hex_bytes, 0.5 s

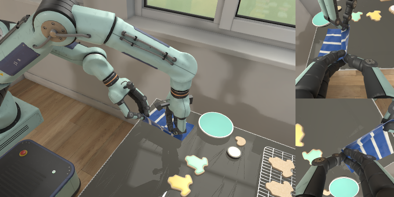R 108 652 565, 1 100 0, -27 0 96, 0, tips 0 -8 176, 15 6 178, -15 7 179. L -21 651 638, 61 76 -23, -47 11 -88, 0, tips 0 7 175, 15 -6 177, -15 -7 177. Camera 1475, 0 66 75, 100 0 0

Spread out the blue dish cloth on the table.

97A6909397F4813804FFF800800800800800800800800800779A258A17C770A7DFFFF800800800800800800800800800
